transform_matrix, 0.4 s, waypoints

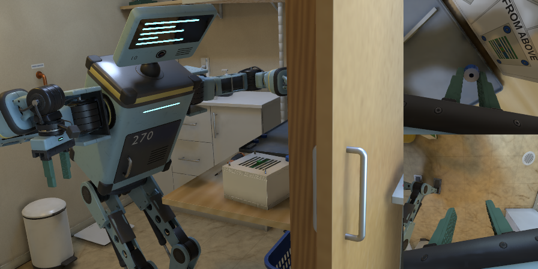R 290 -473 172, 0 0 -100, 39 -92 0, 50. L 423 495 71, -1 1 -100, 77 -63 -1, 24. Base. Camera 1301 -969 542, -67 69 -26, 73 68 -7
right matrix: 0.921 0.390 0.000 0.290 0.390 -0.921 0.001 -0.473 0.000 -0.001 -1.000 0.172; gripper: 0.050
left matrix: 0.634 0.773 -0.008 0.423 0.773 -0.634 0.008 0.495 0.001 -0.011 -1.000 0.071; gripper: 0.024
base: 0.000 0.000 0.000

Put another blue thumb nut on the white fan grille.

right matrix: 0.917 0.400 0.000 0.290 0.400 -0.917 0.007 -0.472 0.003 -0.007 -1.000 0.172
left matrix: -0.053 0.999 -0.011 0.434 0.999 0.053 0.002 0.427 0.002 -0.011 -1.000 0.096; gripper: 0.000
